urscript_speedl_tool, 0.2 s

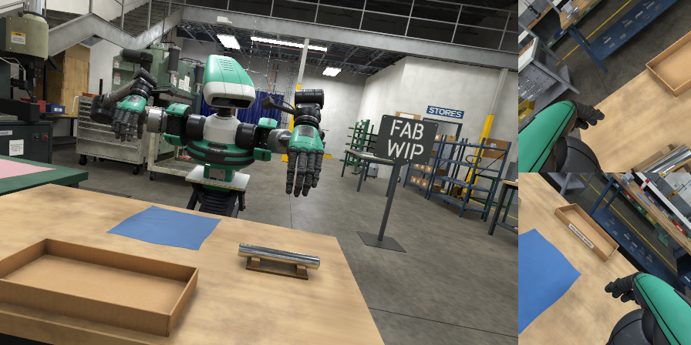R -393 120 943, 0 100 -2, 7 -2 -100, 96, tips 15 -12 123, 21 106 124, 4 106 125, -13 107 122, -28 104 102. L 95 129 647, 0 100 3, 6 -3 100, 96, tips 15 12 123, 21 -106 124, 4 -106 125, -13 -107 122, -28 -104 102. Base. Camera 1202, 3 18 98, 99 -16 0

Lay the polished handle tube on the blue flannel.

speedl(in_tool([0.000, 0.001, 0.105, 0.04, 0.01, 0.00]), a=5) # right
rq_move(0) # right
set_thumb([0.000, 0.000, 0.000]) # right
set_index([0.000, 0.000, 0.000]) # right
set_middle([0.000, 0.000, 0.000]) # right
set_ring([0.000, 0.000, 0.000]) # right
set_little([0.000, 0.000, 0.000]) # right
speedl(in_tool([-0.001, -0.007, 0.106, 0.00, 0.00, 0.00]), a=5) # left
rq_move(0) # left
set_thumb([0.000, 0.000, 0.000]) # left
set_index([0.000, 0.000, 0.000]) # left
set_middle([0.000, 0.000, 0.000]) # left
set_ring([0.000, 0.000, 0.000]) # left
set_little([0.000, 0.000, 0.000]) # left
set_base([0.000, 0.000, 0.00])
